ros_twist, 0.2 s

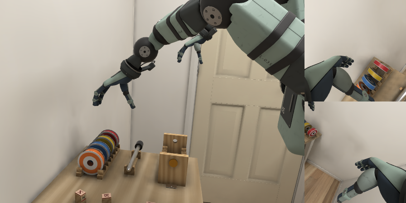R 476 -300 1126, 0 0 -100, 100 0 0, 81, tips 13 -10 103, 18 89 104, 3 90 105, -11 90 102. L 621 98 996, 0 0 -100, -99 -14 0, 81, tips 12 19 99, 18 -96 100, 3 -97 101, -11 -98 98. Base. Camera 277 686 1186, 34 -91 -25, -93 -36 5

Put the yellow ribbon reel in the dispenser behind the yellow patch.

right_twist: {linear: {x: 0.000, y: 0.000, z: 0.000}, angular: {x: 0.00, y: 0.00, z: 0.00}}
right_gripper: {position: 0.081}
right_thumb: {thumb_x: 0.000, thumb_y: 0.000, thumb_z: 0.000}
right_index: {index_x: 0.000, index_y: 0.000, index_z: 0.000}
right_middle: {middle_x: 0.000, middle_y: 0.000, middle_z: 0.000}
right_ring: {ring_x: 0.000, ring_y: 0.000, ring_z: 0.000}
left_twist: {linear: {x: 0.119, y: 0.003, z: -0.208}, angular: {x: -0.01, y: -0.02, z: 0.34}}
left_gripper: {position: 0.081}
left_thumb: {thumb_x: -0.001, thumb_y: -0.023, thumb_z: -0.001}
left_index: {index_x: 0.000, index_y: 0.033, index_z: 0.013}
left_middle: {middle_x: 0.000, middle_y: 0.018, middle_z: -0.003}
left_ring: {ring_x: 0.000, ring_y: 0.000, ring_z: 0.000}
cmd_vel: {linear: {x: 0.000, y: 0.000}, angular: {z: 0.00}}
